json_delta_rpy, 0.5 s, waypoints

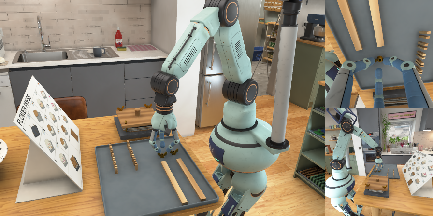R 385 167 999, -1 0 -100, 77 -64 0, 24, tips 0 -20 146, 17 10 146, -17 10 146. Base. Camera 654 996 1545, -28 -87 -40, -96 29 2

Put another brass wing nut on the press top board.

{"arm": {"position": {"x": 2.3, "y": -0.4, "z": -19.6}, "rotation": {"roll": 0.1, "pitch": 0.0, "yaw": -0.1}, "thumb": {"thumb_x": 0.0, "thumb_y": 0.3, "thumb_z": -0.5}, "index": {"index_x": 0.7, "index_y": 0.0, "index_z": 0.3}, "middle": {"middle_x": -0.5, "middle_y": -0.5, "middle_z": -0.2}}, "base": {"forward": 0.1, "left": -0.1, "turn_left": 0.0}}
